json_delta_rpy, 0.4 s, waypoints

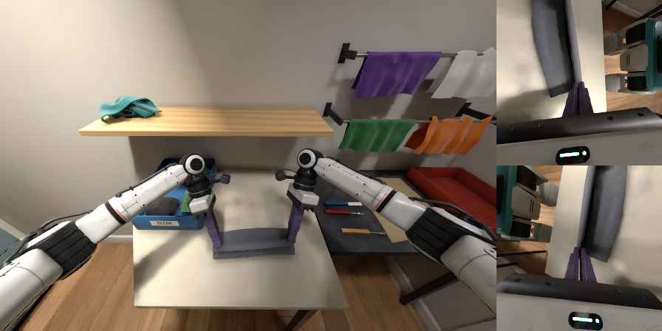R 439 -139 63, -48 19 -86, 88 7 -48, 4. L 421 95 63, -45 -26 -86, -87 -7 48, 3. Base. Head 0 38. Camera 157 0 576, 79 0 -61, 0 -100 0

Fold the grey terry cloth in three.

{"right": {"position": {"x": 27.2, "y": 1.1, "z": -15.7}, "rotation": {"roll": -0.7, "pitch": 5.8, "yaw": 0.0}}, "left": {"position": {"x": 26.3, "y": 2.4, "z": -15.6}, "rotation": {"roll": -0.5, "pitch": 5.9, "yaw": 0.4}, "grip": 0.03}}
